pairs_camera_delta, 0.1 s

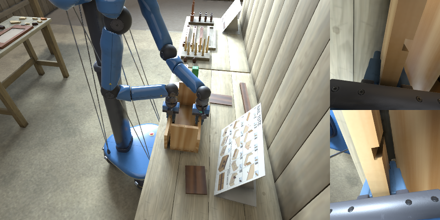R 36 53 1301, 0 71 70, 98 12 -13, 20. L 205 71 1280, 1 72 69, -99 -11 13, 20. Base. Camera 993, -1 -72 -69

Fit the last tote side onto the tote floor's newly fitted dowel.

R: position x=+8 y=+0 z=-1 rotation rx=-0.1 ry=+0.1 rz=-0.4 grip=-20 | L: position x=-1 y=+0 z=+0 grip=-19 | base forward=+0 left=+0 turn_left=+0.0
